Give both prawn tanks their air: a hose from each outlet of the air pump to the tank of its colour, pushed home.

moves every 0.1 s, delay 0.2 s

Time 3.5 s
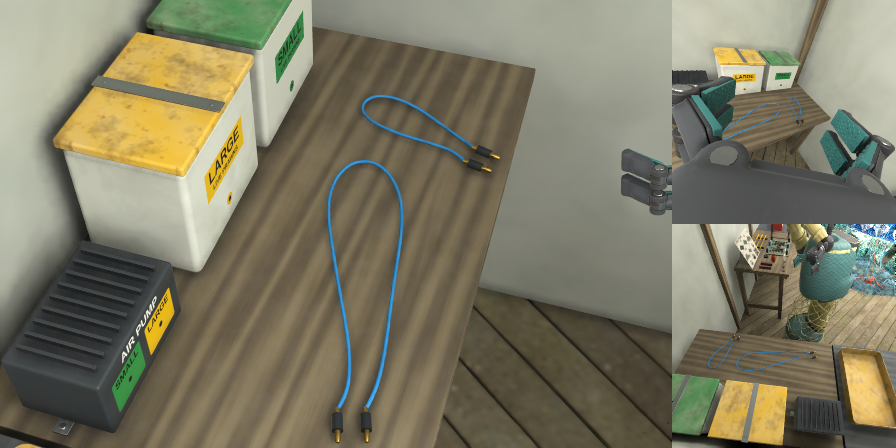C548 R589668427443529577581502559112e710600447

hold
B501500503
B505500511
B509500521
R498501501 B513500532
B518501542
B522501552
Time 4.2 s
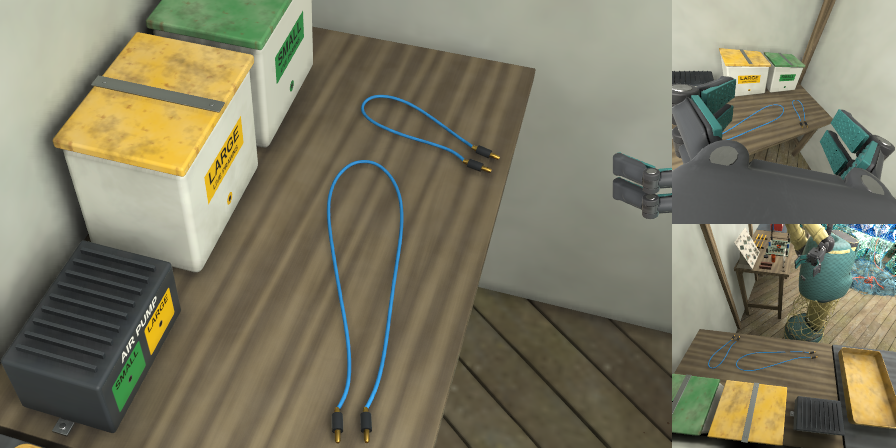C548 R585668425440529574578502563112e707600450

B525501559
R499500500 B528502566
B530502572
B532502575
B533502578
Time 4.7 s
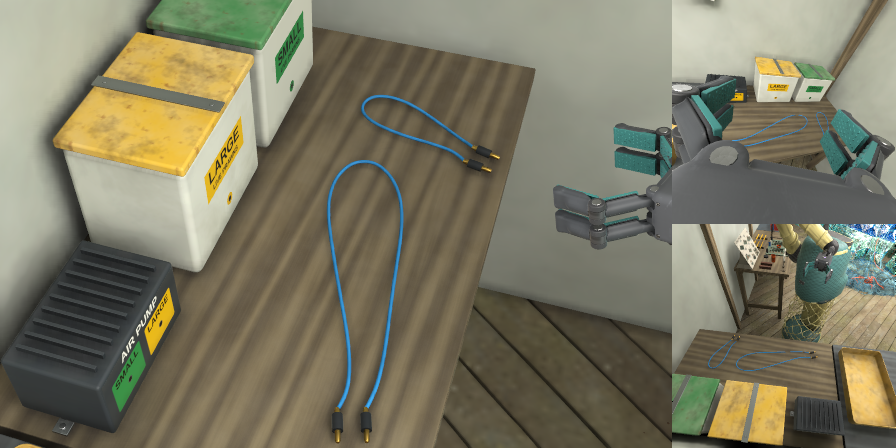C548 R564667414425529559562502578112e680600464

B534503580
R499500499 B534503580
B533503576
B531502572
B530502568
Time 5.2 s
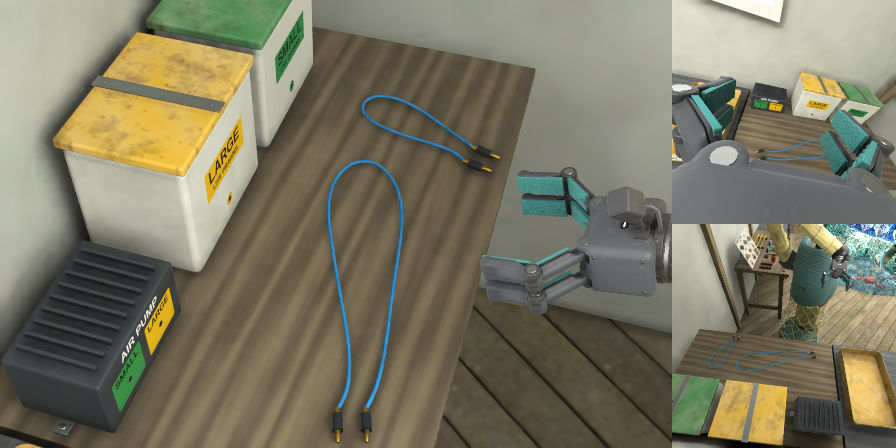C548 R541668394411529535537502593112e637600475

R501500500 B527502563
B524502555
B520501546
B516501537
B511501528
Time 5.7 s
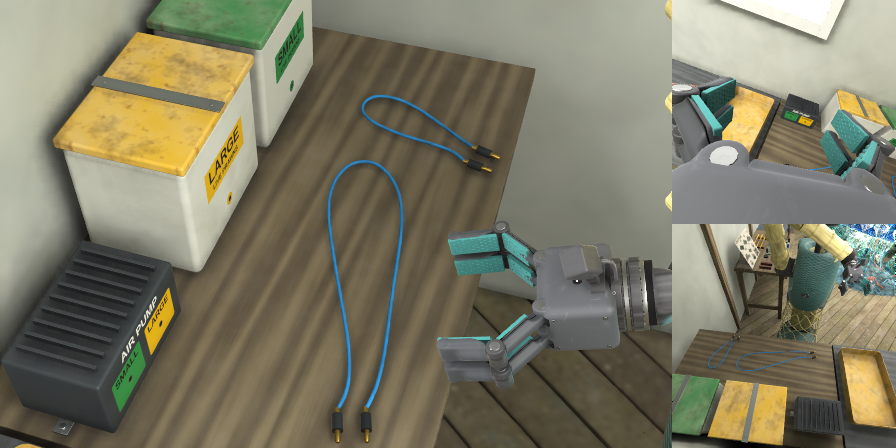C548 R527668373405529513514502599112e600600474

B507501517
R501499501
hold
hold
hold
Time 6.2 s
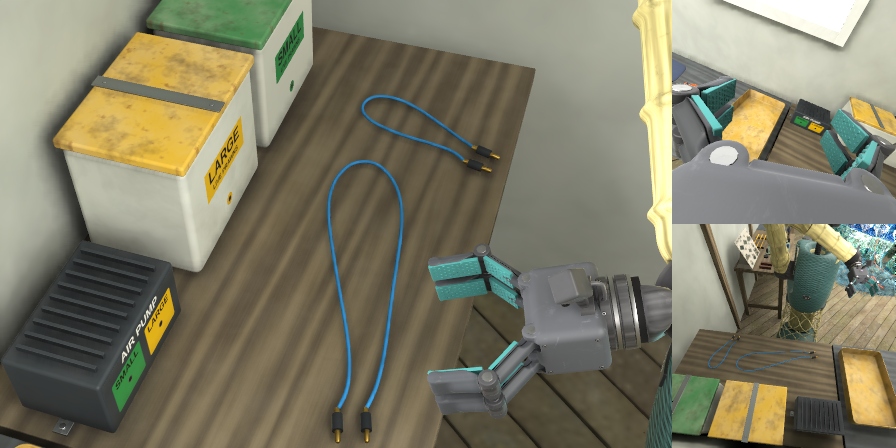C548 R524668366404529506507502600112e587600472

hold
hold
hold
R501504506500497498460 B500500500
R502508514500494496460
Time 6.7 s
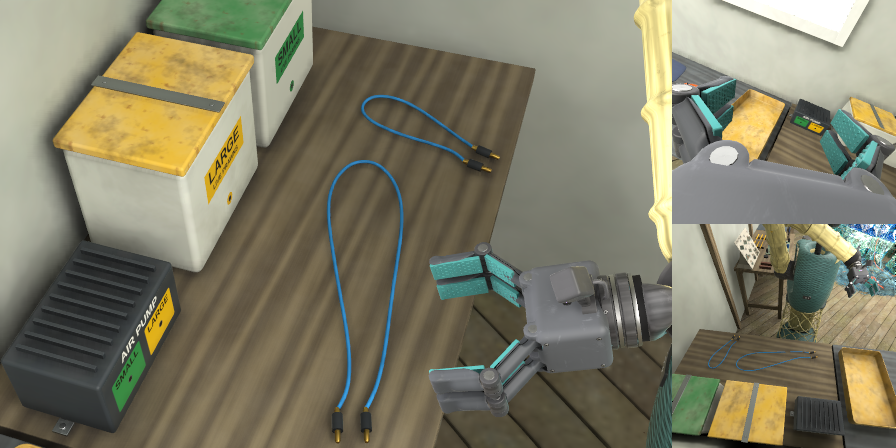C548 R524668366404529506507502600112e587600472

R504513525500490494460
R506517532500487492460
R507520536501485491466
R507522537501483490500
R507522537502483490500
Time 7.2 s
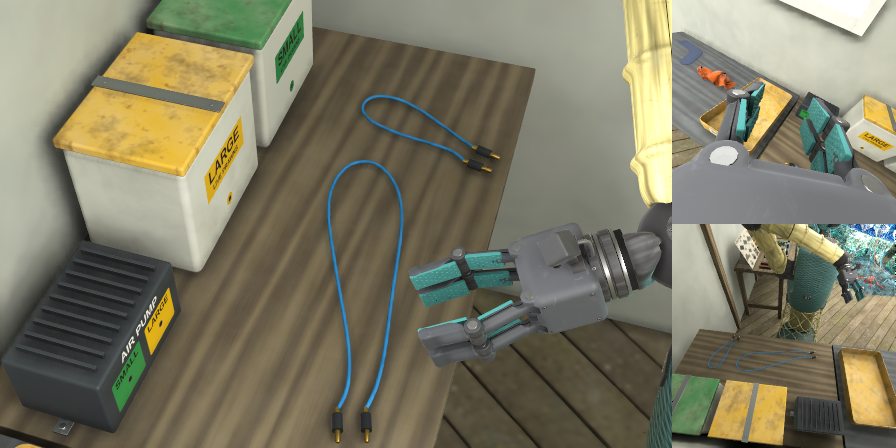C548 R526673376407537494494501600059e589607492

R507521538502483490500
R507521537503483490500
R507521537504484491500
R507521537504484491500
R507521536505483491500
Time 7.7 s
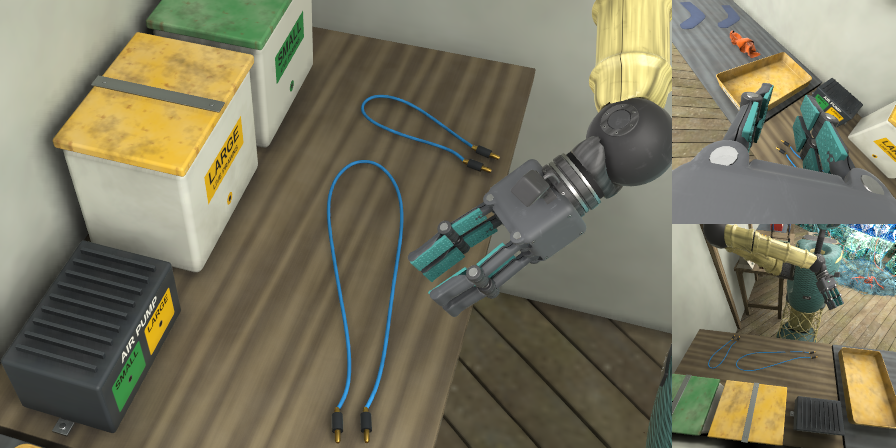C548 R530685398423554466461501592039e602628529

R507521537506483491500e535535536
R507520538506483492500e530539532
R507521538506483493500
R508522539506483493500
R508522539507483494500
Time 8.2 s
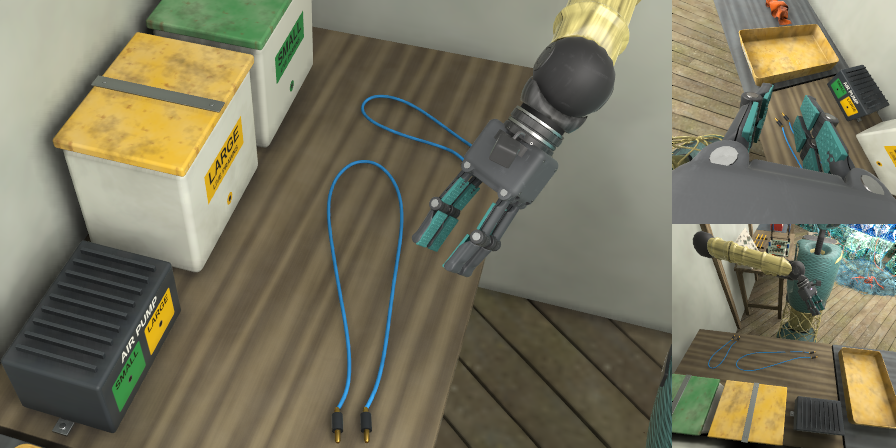C548 R534697419445568452435501576039e622648551

R508522540507482495500
R507522541506482496500
R507523542506481497500
R508524543506481498500
R508524543505481498500e518531510
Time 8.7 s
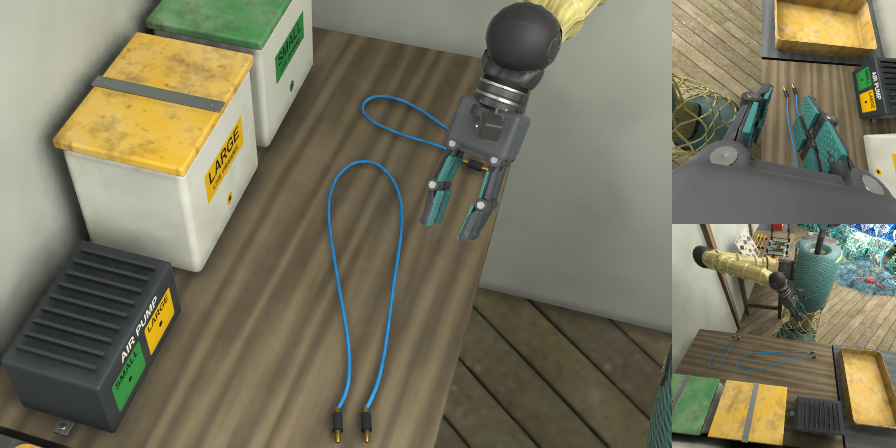C548 R538709441468578446414501551039e635669562

R508523543504481499500
R507524544504481499500
R508524544503481499500
R508524544502480500500
R508524545502480500500
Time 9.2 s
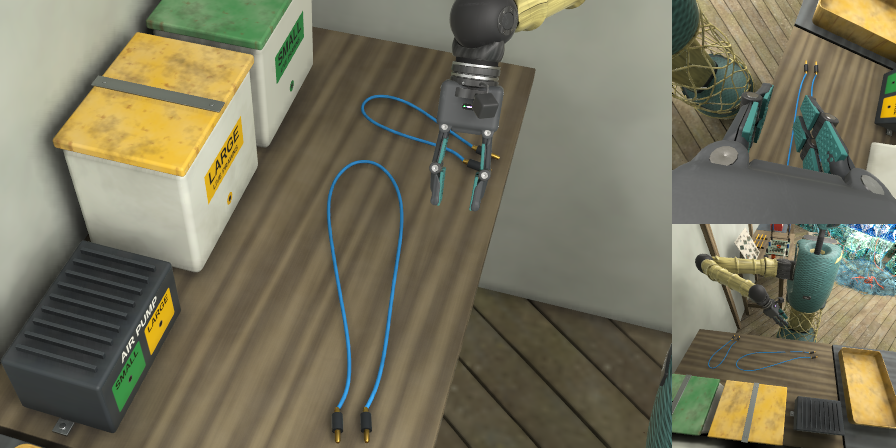C548 R543721465490582443402500518039e646684567

R507524545501481500500
R507524544500481500500
R508524544499481500500
R508524544498480499500
R507523544498480499500e497513501
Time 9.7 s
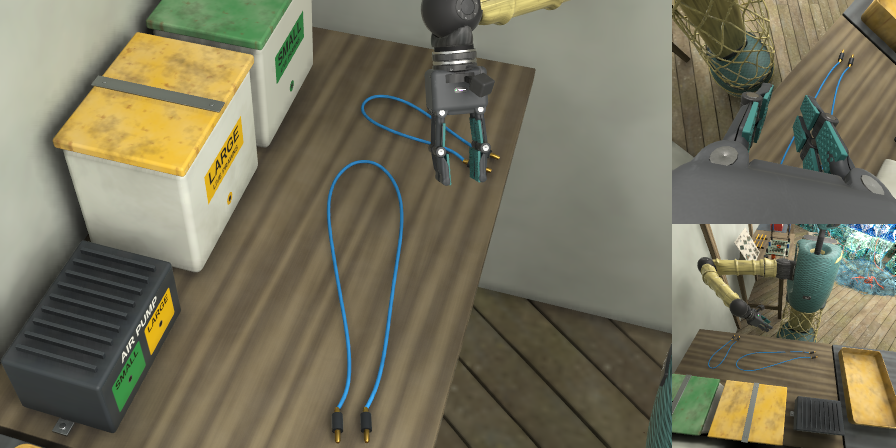C548 R547734489509581442401499483039e653693569

R507523544498481498500
R507523544498481498500
R507523544498481498500
R507523544499480498500
R507523544499480497500
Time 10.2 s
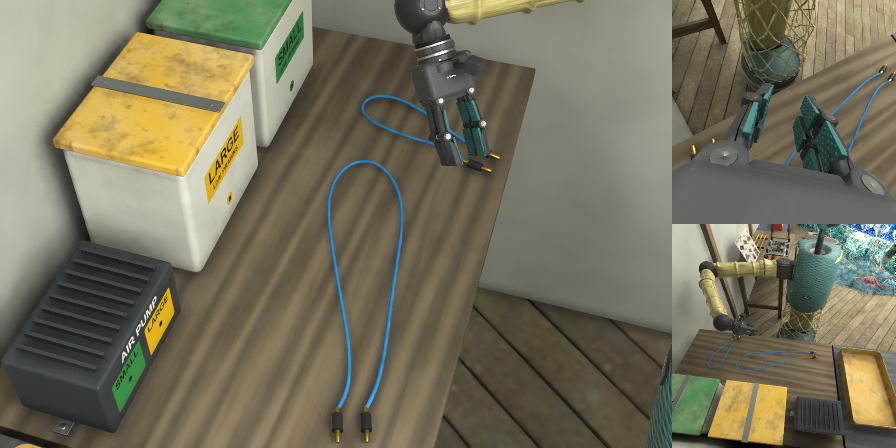C548 R552747513531577444413499450039e653699569

R507523543499481497500
R507522542499481497500e485498499
R506520538499482497500e482485497
R504515529500487498500e482480497
R502509520501491498500e489487498
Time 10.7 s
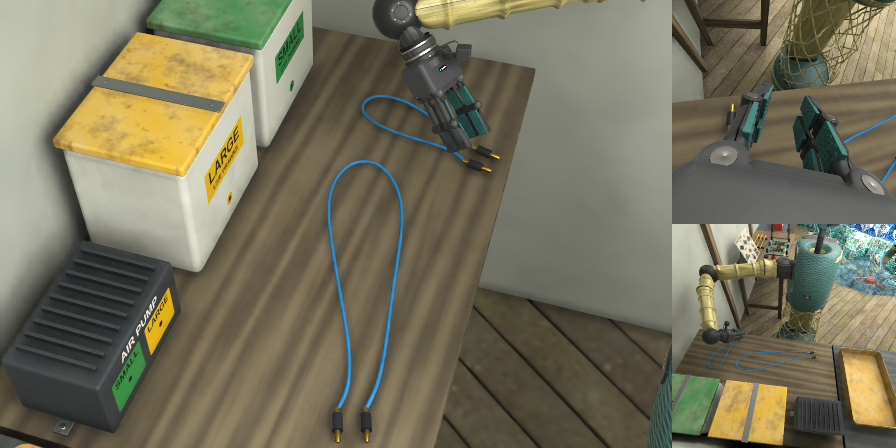C548 R556759536552572454435498424039e647701569

R500501510e493491499
R500501503e495494499
Re498497499
R499498499501499500500
hold
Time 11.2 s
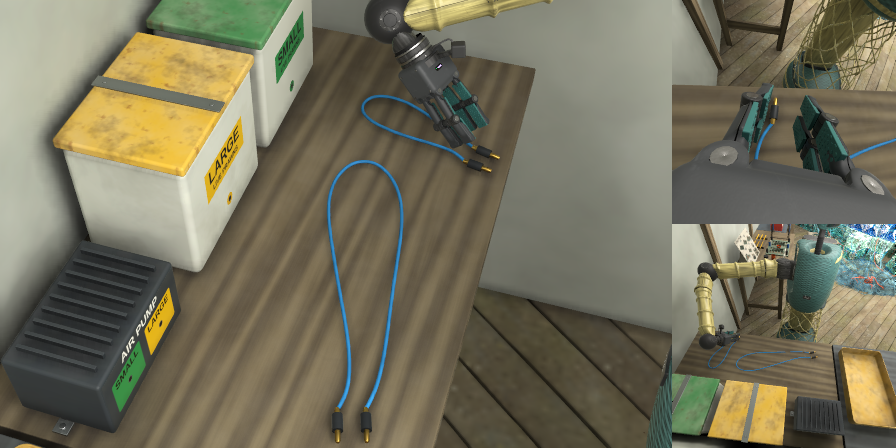C548 R558763544559570460444500417039e642695568

R500500499500499500488
R502504499499498499500
R503509499498497497500e493498499
R505514498497495494500e485492497
R506517498496494493500e481490496
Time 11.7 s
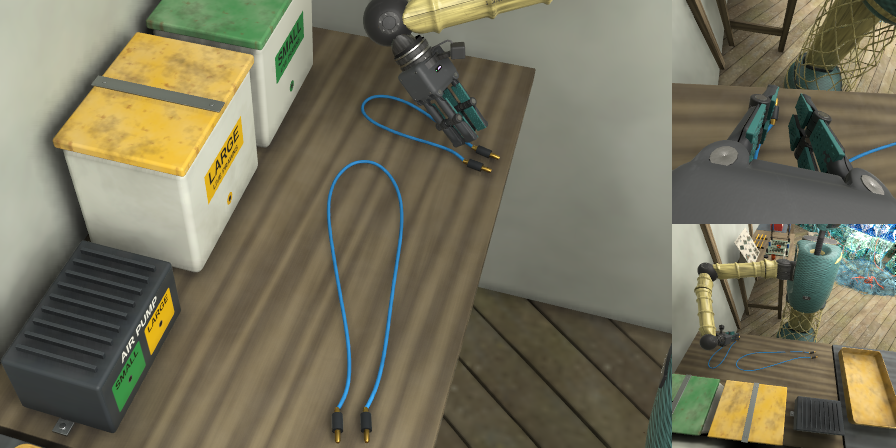C548 R558764544560569461446500416027e641695568

R506517499497494494500e482492496
R505515499498495495500e484492496
R504514498498497497500e487495497
R502512498499499498500e489495497
R502511499499500498500
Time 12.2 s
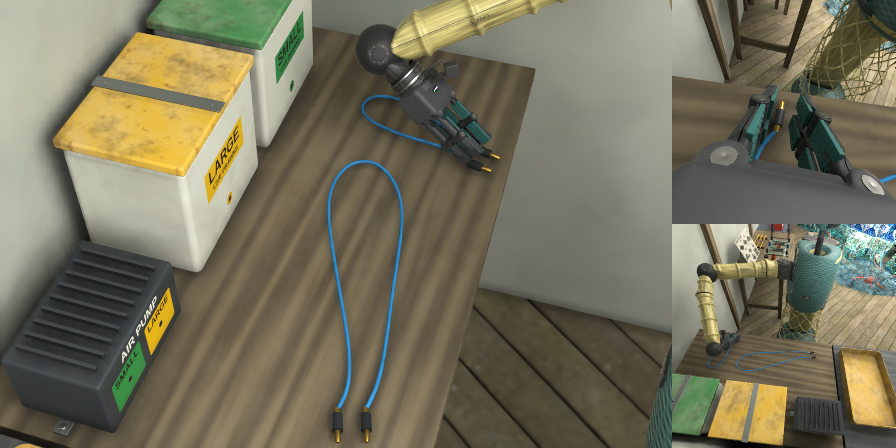C548 R561773543571560463454500411027e632691566

R501510499499500498500
R501506500
hold
R500500499
hold
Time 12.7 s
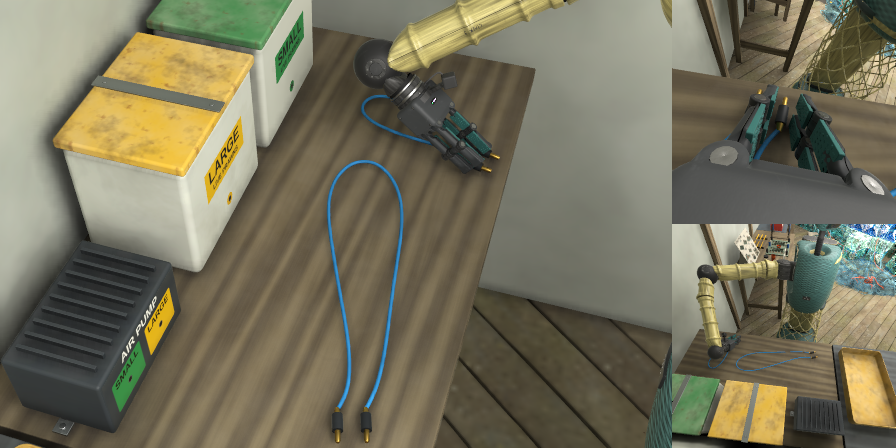C548 R562778543573557462454500411027e628691565

R500500499
hold
R500501499
R500503499
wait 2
R501502500500500500495
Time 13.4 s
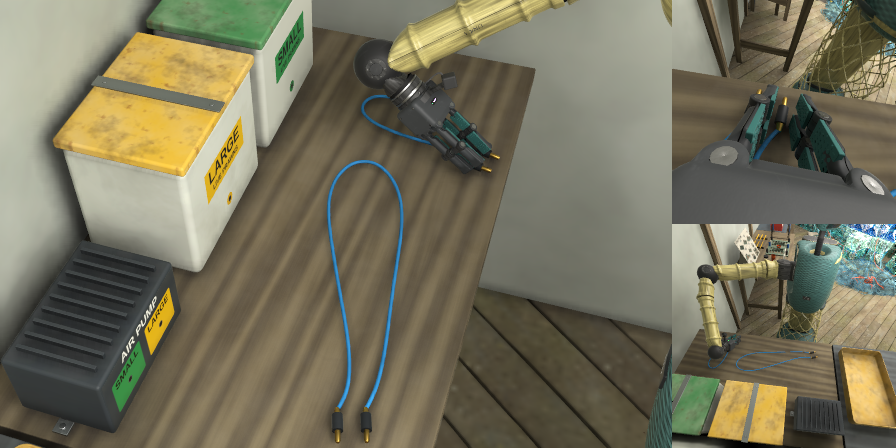C548 R562778543573557463454500411027e628691565

R501500500500500500473
hold
hold
hold
hold
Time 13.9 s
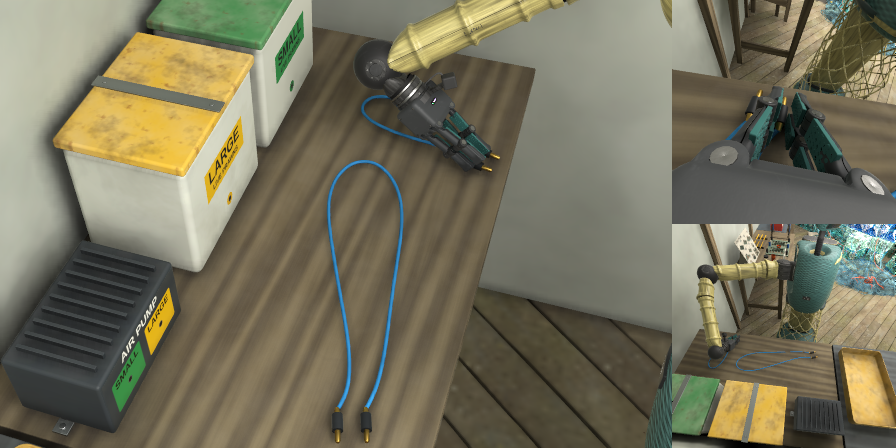C548 R562778543573557463454501411015e628691565

hold
R498491496500503501500
R495482493501506502500
R493477488501510504500
R492477483501514506500
R494485480501517506500
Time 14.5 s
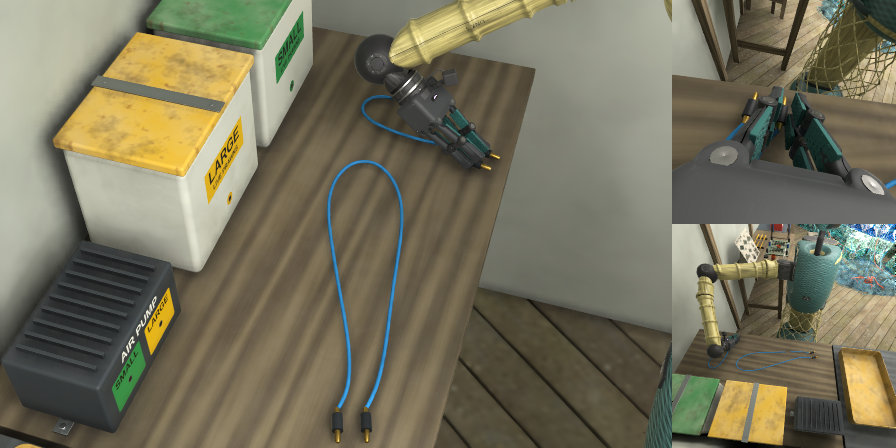C548 R561775542571558460451500413014e630690566

R495493480501519507500
R496498480501519507500
R496498480502518507500
R496499479502518507500
R496499479503519507500
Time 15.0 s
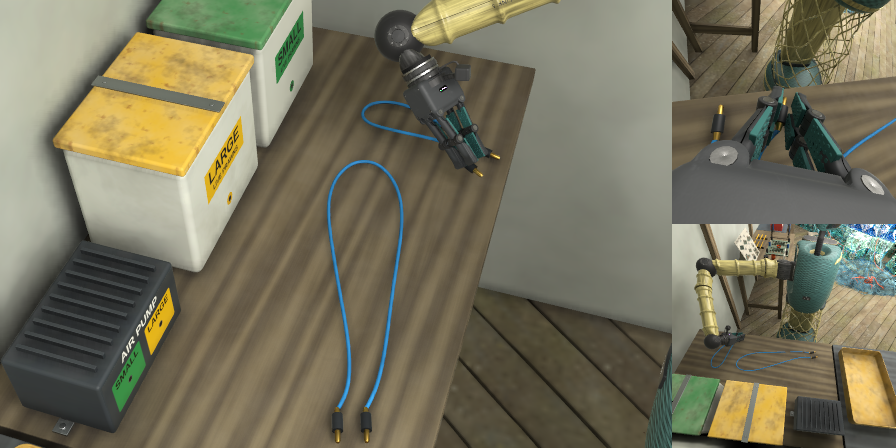C548 R558768532549567444427495431014e644688567

R496498480504519506500
R496498480504519506500
R495499479505519506500
R495499479505518505500
R495498479505518504500
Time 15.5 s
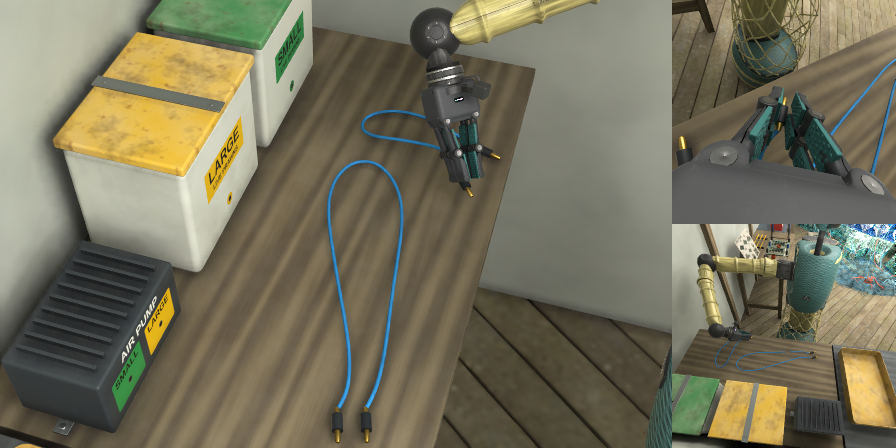C548 R556768521520575437410489459014e660690568

R494498479505519503500
R493499479505519502500
R492499479505519502500
R491499479505519501500
R490498478504519501500
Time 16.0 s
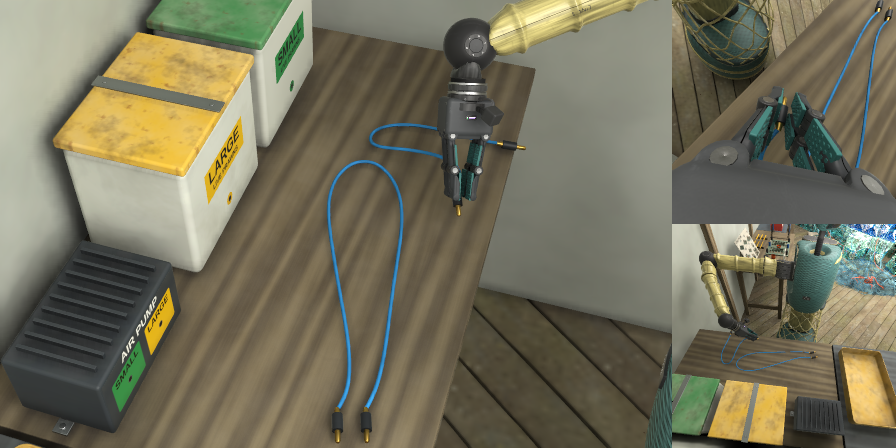C548 R552767510493581442402485490014e671691568

R488498477503519500500
R487499477502520500500
R486499478501520500500
R485499478500519500500
R482499478499519500500
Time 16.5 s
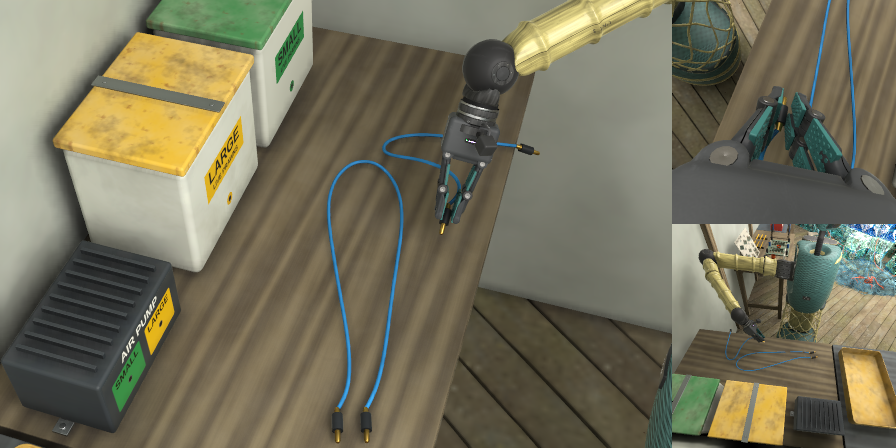C548 R546766498474585454404484524014e671688567

R480499478498519500500
R480499478497519500500e472486498
R478499478496520501500e470487498
R476499478496519502500e467488497
R475499479495519503500e466494496
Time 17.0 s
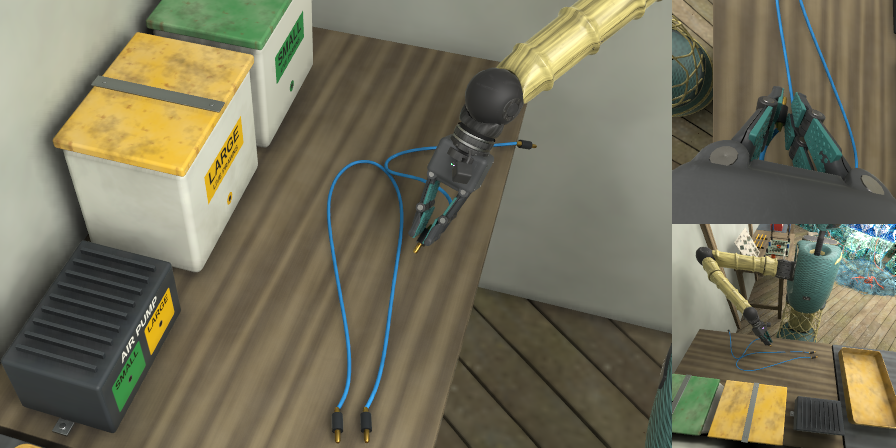C548 R537766487459584464419485557014e658680567

R473500478494519503500e465501497
R472500478494518503500e464509498
R470501477495518504500
R469500476495519505500
R468500475496519505500
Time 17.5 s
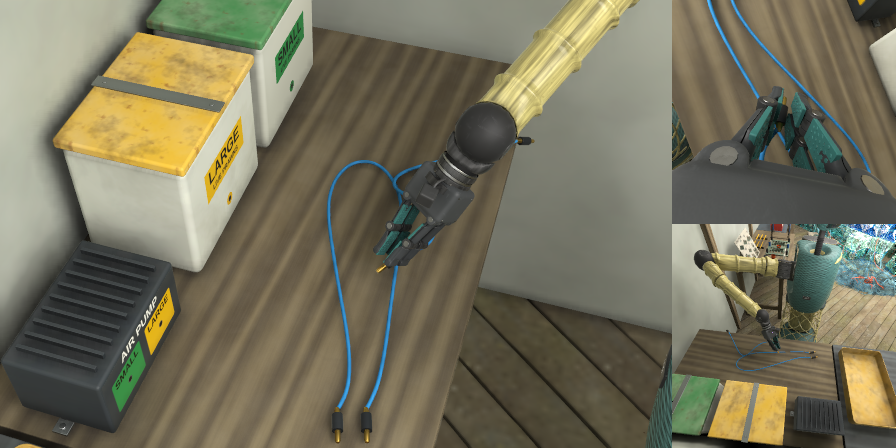C548 R523766474444578472444489582014e639678565

R466500475496519506500
R464501474496519506500
R464501473496519506500e444528483
R463501471497519507500
R461501471498519507500
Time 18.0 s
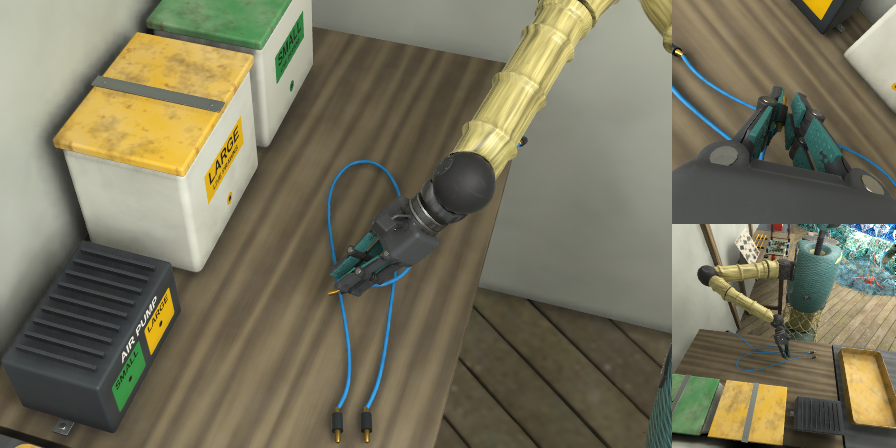C548 R505766461431571487475494597014e613688561

R460502470499519507500
R460502470499519507500
R461502470499518507500
R464502472500516507500
R471501478501513505500
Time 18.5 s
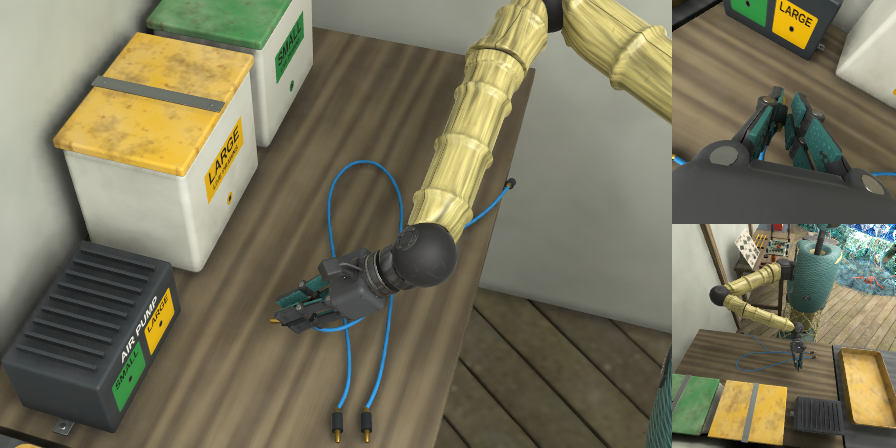C548 R484766445422562509510498600014e581699545

R481500486501509503500
R491500494500505502500e488509488
hold
hold
hold
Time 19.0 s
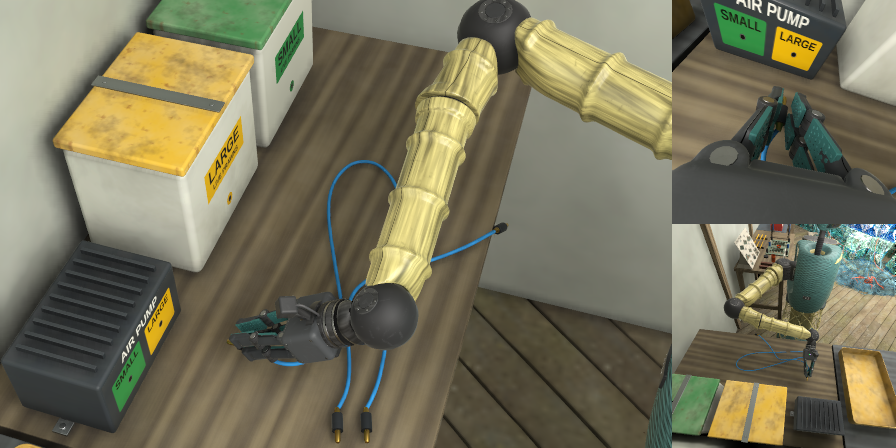C548 R471767435421556524530500595014e562705529

R492500502501500500500
R483500505
R474500507
R470499508500500501500
R469498509
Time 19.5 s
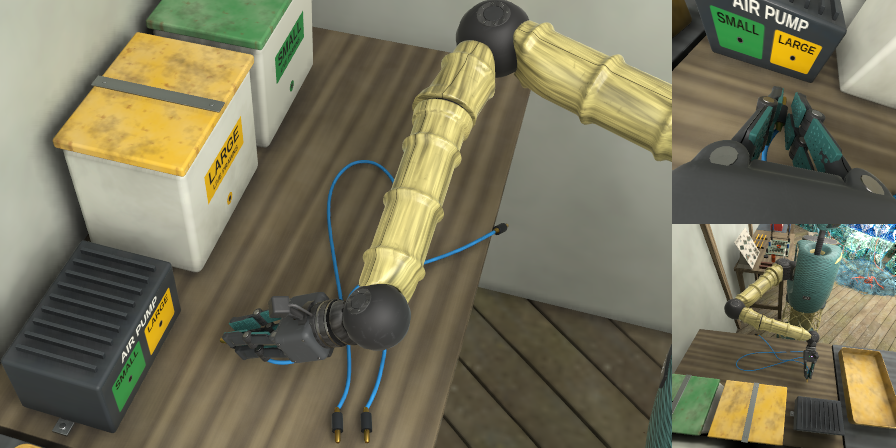C548 R468767436421555525530500595014e562706529

R470499509500499501500
R476499508
R484499506
R489499503
R492500502
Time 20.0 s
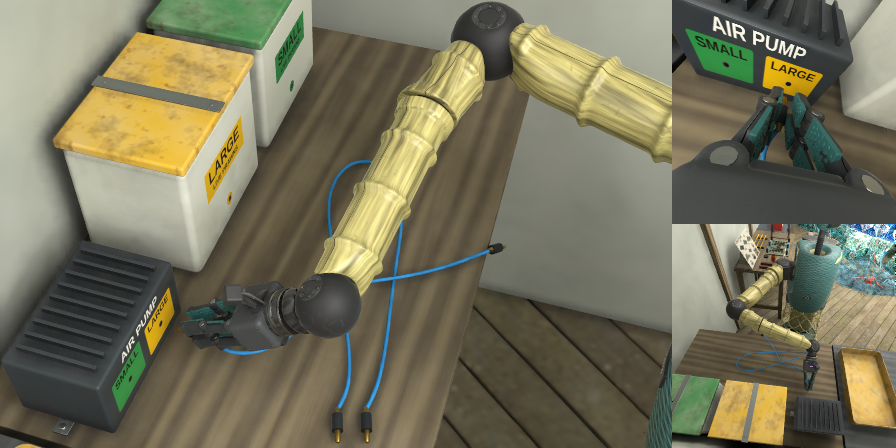C548 R452767440420555525529500596014e560705526

R492500502
R492500502
R492500502
R492500502
R493500502
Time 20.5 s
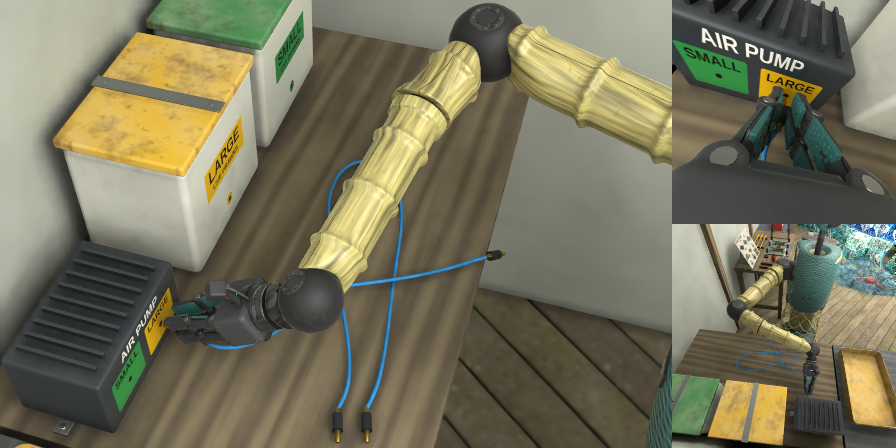C548 R447767442420555524529500596014e559705525

R493499502500500501500
R494499501
hold
hold
R498499500
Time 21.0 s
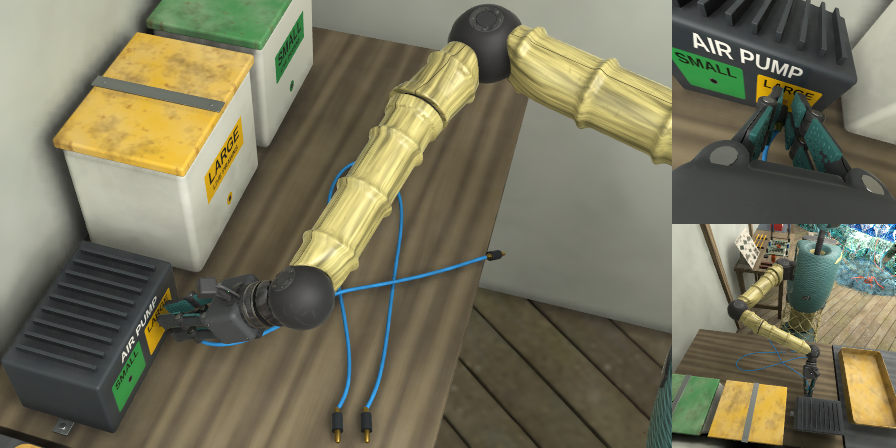C548 R445767443420555525529500596014e558705525

R500499499500500502510
R501499499500500501507
hold
hold
R501500499
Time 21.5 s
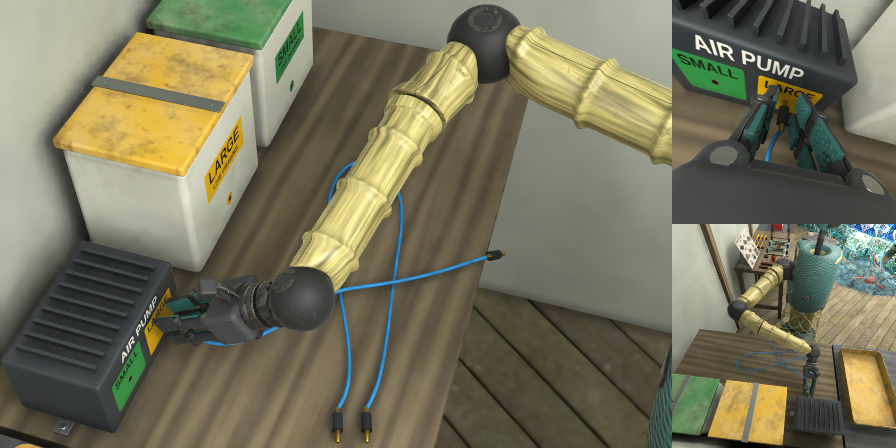C548 R445767443420555525530500596021e558705525

R506502498499500499500
R511504496499500497500
R509503497
R503501499500500499500
R500501500
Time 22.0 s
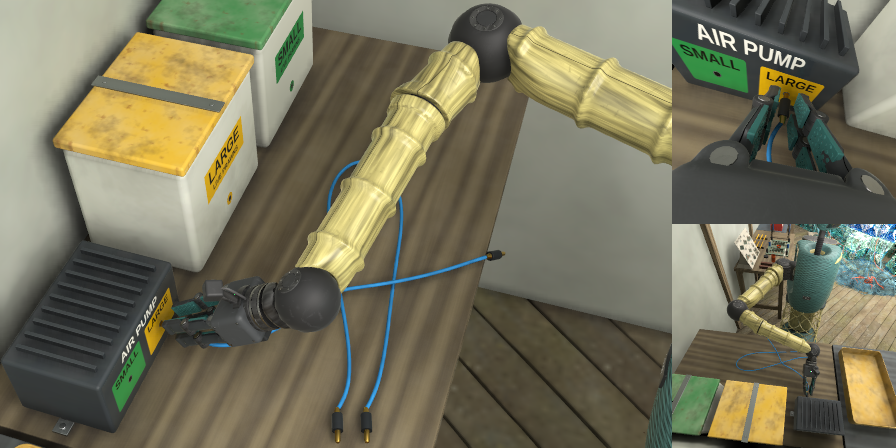C548 R448768442421557524529500596022e559705525

hold
R500500499500500500478
hold
hold
hold
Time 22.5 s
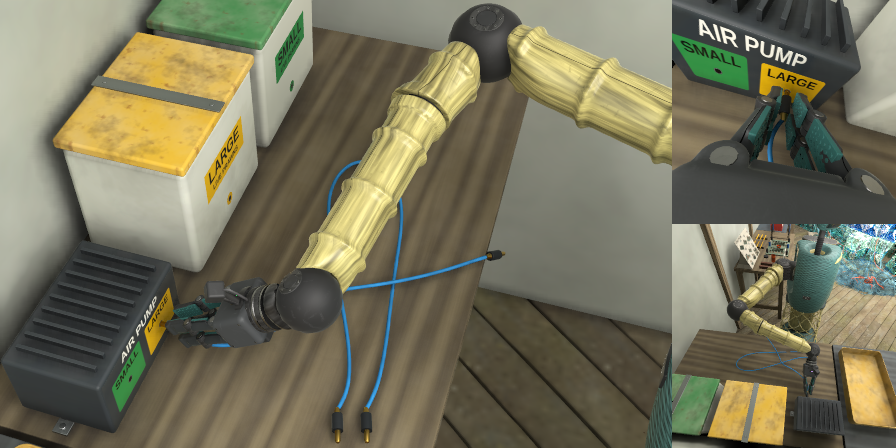C548 R448768442422557524530500596009e559705525

R500499499
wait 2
R495500501
R490500503
R485500504
R483500505
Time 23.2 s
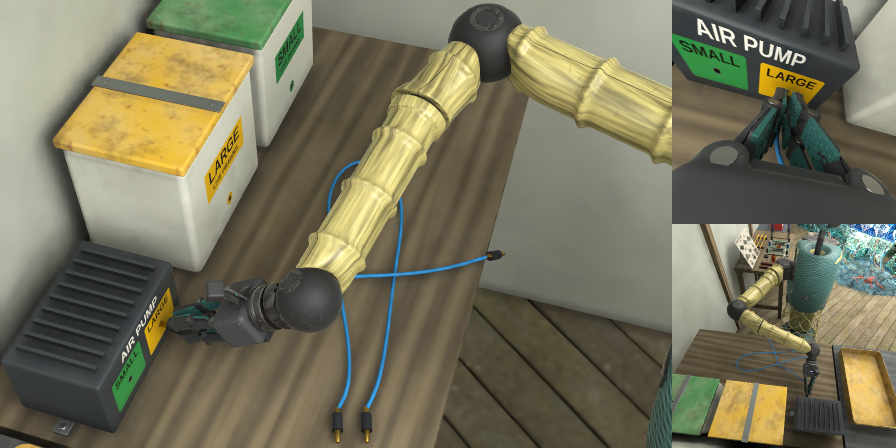C548 R448768442422558525530500595007e559705525

R483500505
R481501506
hold
hold
R485501505
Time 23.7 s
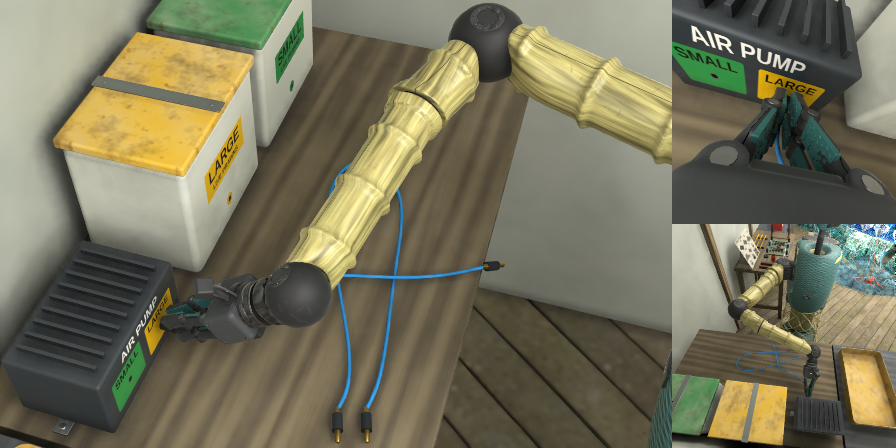C548 R445768443424560524530500595007e558704524

hold
R486501505
R493501502
R501501500
R503501499
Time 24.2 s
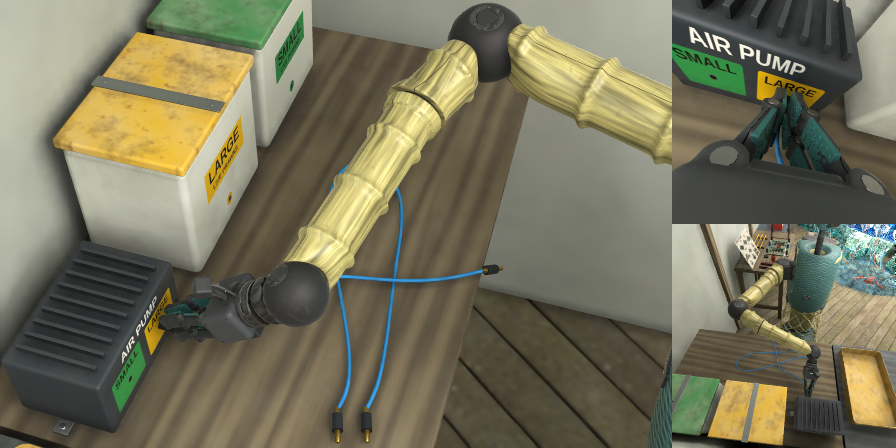C548 R445768443424560524530499595007e558704524

hold
hold
R502500499500500499524
R501500499
hold
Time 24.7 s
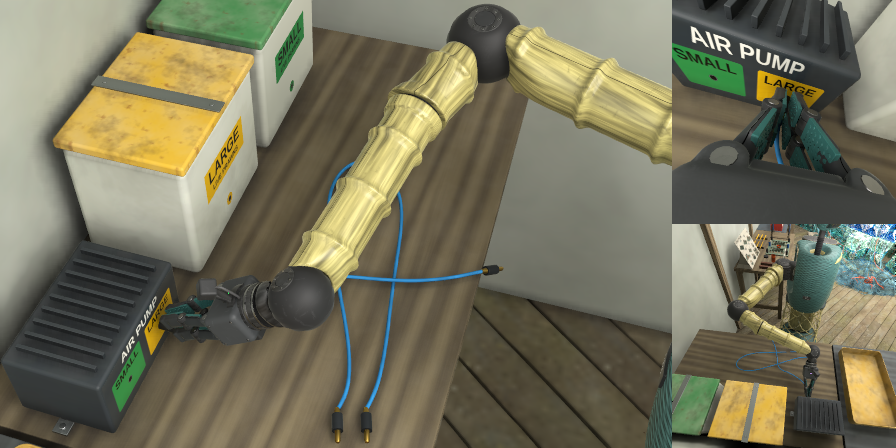C548 R445768443421557525530500595007e558705525

hold
hold
hold
R505492498499500499500
R511484497499500498508
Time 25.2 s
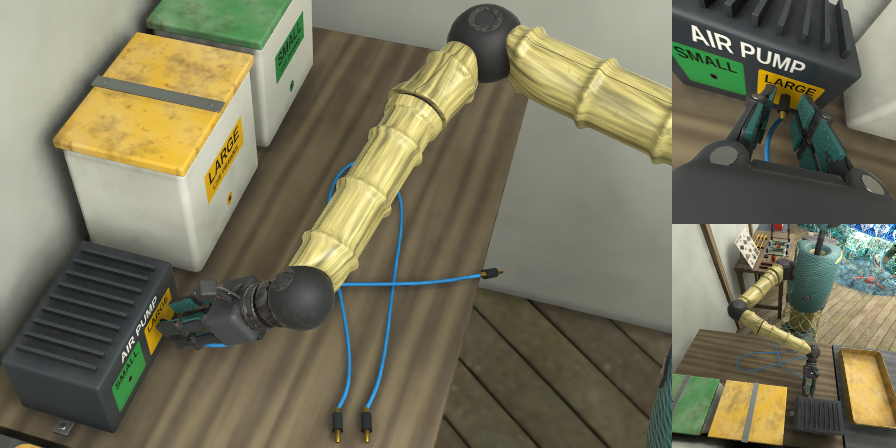C548 R446768443422557525530500595031e558705525

R519480497499502497500
R525482497499506496500
R530487501498511496500e501493500
R535495504498516495500
R539499506498518494500
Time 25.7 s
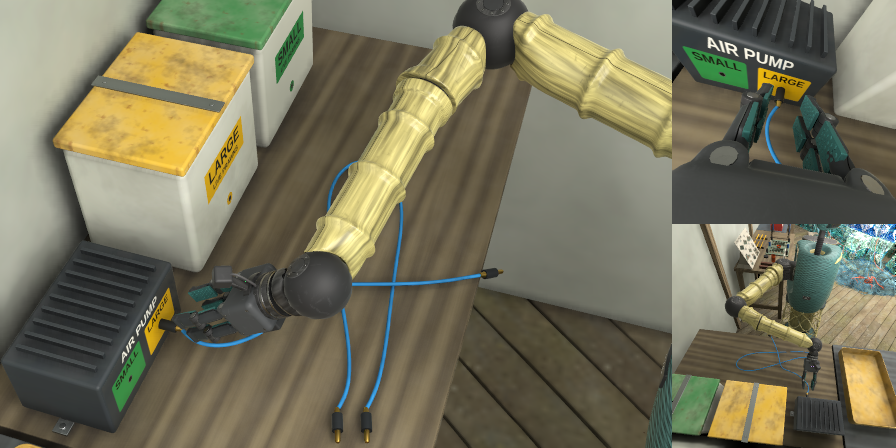C548 R455760442426561528535500594039e560700526

R539498506497519494500
R539499506497519495500e500506501
R539500507497520495500e498505498
R538499507497520496500e498489497
R535497506498520496500e496470492
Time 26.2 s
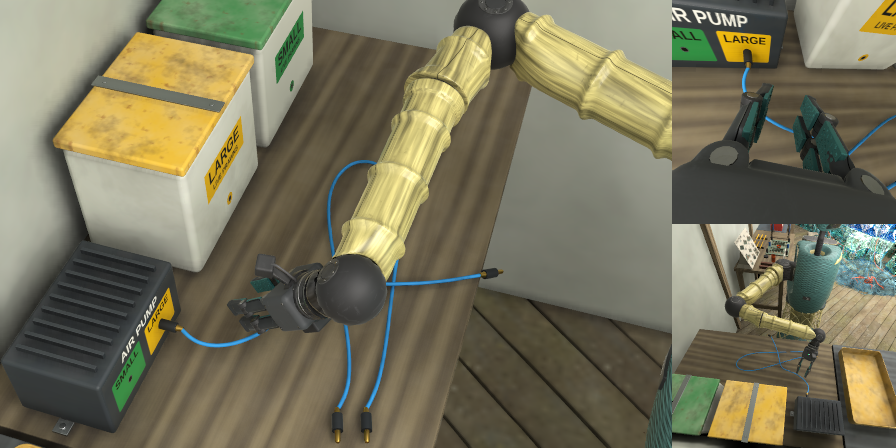C548 R475759445444570545563501577039e560700527

R533496506499520496500e495465489
R530495507499520496500e496462488
R529495507500520497500e497460487
R528494506500520497500e498459485
R526493506500521497500e499459484
